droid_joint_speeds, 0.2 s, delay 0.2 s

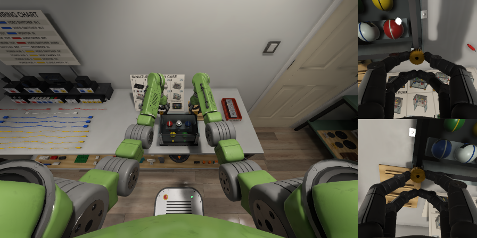R joints -8 28 42 31 44 -125 -48, 635 -118 169, 0 0 -100, -18 98 0, 20, tips 18 -17 147, 18 19 147, -18 6 142, -18 -5 142. L joints -8 33 24 49 130 135 42, 634 120 169, 0 0 -100, 11 99 0, 21, tips 18 17 146, 18 -20 146, -18 -6 142, -18 6 142. Torso joints 787. Base. Head 0 55. Camera 109 0 823, 57 0 -82, 0 -100 0

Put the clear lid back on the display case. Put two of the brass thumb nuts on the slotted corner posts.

[0.05, -0.18, 0.43, -0.34, -0.09, 0.13, 2.06, 0.96, 0.000, 0.000, 0.000, 0.000, 0.000, 0.000, 0.000, 0.000, 0.000, 0.000, 0.000, 0.000, -0.05, -0.26, 0.40, -0.14, 0.03, -0.03, -2.12, 0.95, 0.000, 0.000, 0.000, 0.000, 0.000, 0.000, 0.000, 0.000, 0.000, 0.000, 0.000, 0.000, 0.000, 0.000, 0.000, 0.00, 0.00, 0.00]
